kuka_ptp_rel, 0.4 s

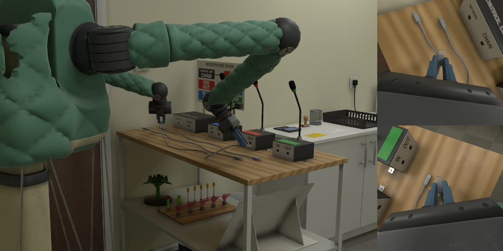R joints 98 37 -126 108 63 -90 -32, 748 -273 80, 20 -59 -78, -94 -33 1, 14. L joints 83 43 -104 91 -136 73 99, 936 334 78, 49 37 -79, 60 -80 0, 14. Torso joints 765. Base. Camera -907 -1302 529, 77 61 -19, 62 -78 0

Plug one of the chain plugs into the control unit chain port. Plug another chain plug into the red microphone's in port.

R: PTP_REL {A1 -0.27, A2 -5.35, A3 1.02, A4 -4.32, A5 -8.13, A6 9.83, A7 -17.73}
R: GRIP(0.1)
L: PTP_REL {A1 1.67, A2 0.58, A3 -1.93, A4 -4.00, A5 3.91, A6 -18.98, A7 -24.04}
L: GRIP(0.0)
SET_torso({t1 -2.0})
